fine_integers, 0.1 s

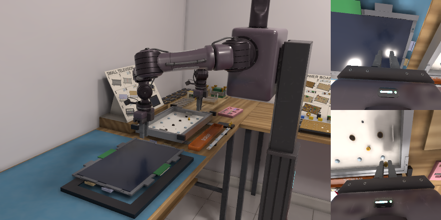R 428 -384 66, 0 0 -100, 1 -100 0, 12. L 482 159 67, 0 0 -100, 1 -100 0, 21. Base. Camera -223 1308 604, 44 -85 -29, -88 -47 3
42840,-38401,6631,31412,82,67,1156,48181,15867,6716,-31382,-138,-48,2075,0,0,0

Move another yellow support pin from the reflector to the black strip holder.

38113,-40725,6634,31409,80,10,0,48185,15896,6679,-31383,-139,-60,2075,11,-1,-2
